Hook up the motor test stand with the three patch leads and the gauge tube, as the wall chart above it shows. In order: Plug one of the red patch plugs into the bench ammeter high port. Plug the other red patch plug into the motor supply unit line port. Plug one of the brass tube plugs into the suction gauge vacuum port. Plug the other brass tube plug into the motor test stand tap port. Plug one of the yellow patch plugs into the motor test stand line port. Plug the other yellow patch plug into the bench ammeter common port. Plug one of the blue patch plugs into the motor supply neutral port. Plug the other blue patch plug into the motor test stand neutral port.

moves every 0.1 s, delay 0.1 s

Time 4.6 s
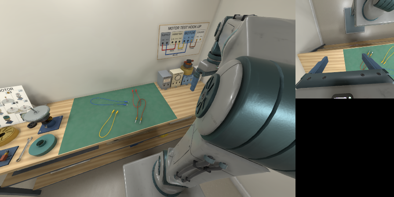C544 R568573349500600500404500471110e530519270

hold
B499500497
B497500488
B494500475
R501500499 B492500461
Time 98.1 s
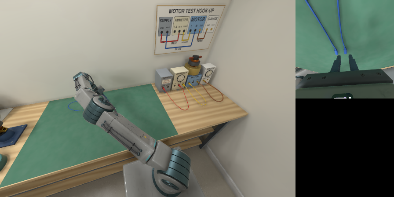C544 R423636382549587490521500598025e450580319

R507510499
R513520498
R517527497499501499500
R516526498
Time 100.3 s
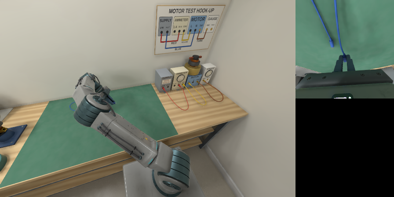C544 R437635381550586495510500600012e451570311

R556490503500468499500
R556497504500468499500
R556497505500468500500
R555497506500468500500
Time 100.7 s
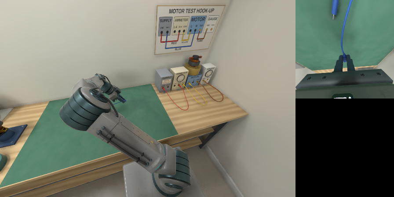C544 R459631383548586517467500595012e460551298

R554497507500467500500
R553498507500467500500
R553497508500468500500
R553497509500469500500
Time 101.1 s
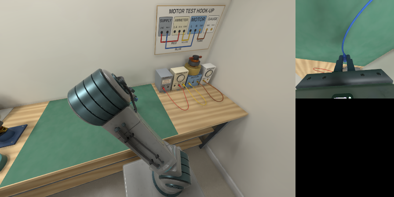C544 R481630386535586536429500570012e477535292

R552498510500469500500
R551498510500470500500
R550498510500472500500
R545498508500476500500
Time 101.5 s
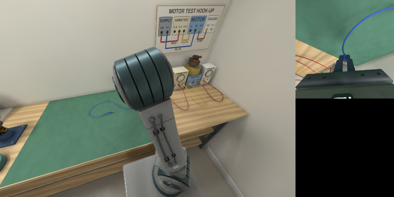C544 R501629390517587547406500534012e499525293

R539498506500480500500e536494503
R535498505500483499500e527496503
R533498505500484499500e524498504
R535498507500485499500e523499506
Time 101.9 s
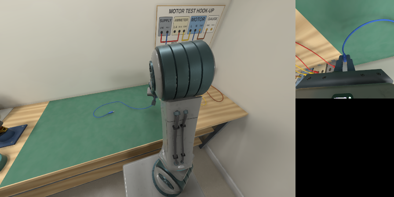C544 R517628392504587550400500508012e516521295

R535498507500485500500e520501508
R535498508500485500500e518501510
R536498510500485500500e517503513
R540499517500486499500
